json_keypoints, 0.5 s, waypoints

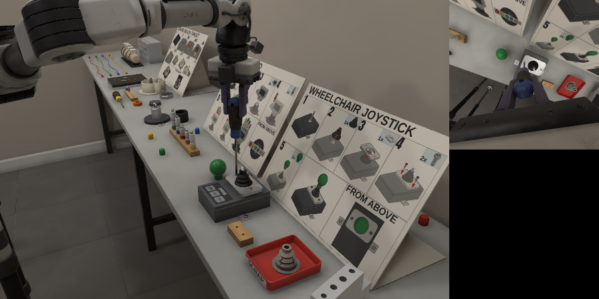R 669 -289 234, 0 1 -100, 44 -90 -1, 31. Base. Camera 172 -988 541, 50 75 -43, 82 -57 -4
{"arm": {"points": [668.3, -289.3, 354.0, 657.2, -265.6, 234.1, 679.8, -311.4, 233.8]}, "base": [0.0, 0.0, 0.000]}

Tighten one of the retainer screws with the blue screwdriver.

{"arm": {"points": [667.6, -289.0, 359.1, 648.0, -279.3, 239.2, 686.4, -297.2, 239.0]}, "base": [0.1, 0.0, 0.000]}
